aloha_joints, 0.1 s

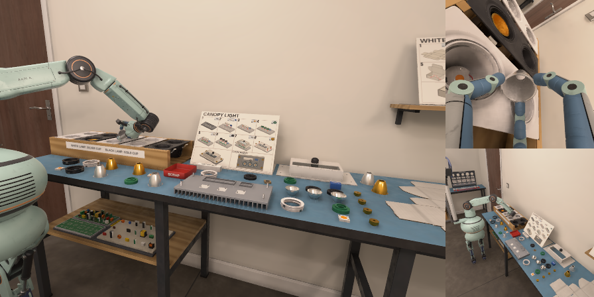R joints 121 71 69 71 90 -79, -140 -597 928, 90 -27 -34, -9 -88 47, 50, tips 0 -34 146, 27 15 146, -29 17 146. Torso joints 273. Base. Camera -1077 423 1150, 32 -92 -22, -94 -33 3
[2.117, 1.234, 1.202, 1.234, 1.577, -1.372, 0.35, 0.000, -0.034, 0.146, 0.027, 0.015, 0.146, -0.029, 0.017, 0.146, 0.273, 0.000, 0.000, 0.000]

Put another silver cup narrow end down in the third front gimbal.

[2.117, 1.234, 1.202, 1.233, 1.577, -1.372, 0.25, 0.000, -0.029, 0.144, 0.022, 0.012, 0.144, -0.023, 0.012, 0.144, 0.273, 0.000, 0.000, 0.000]
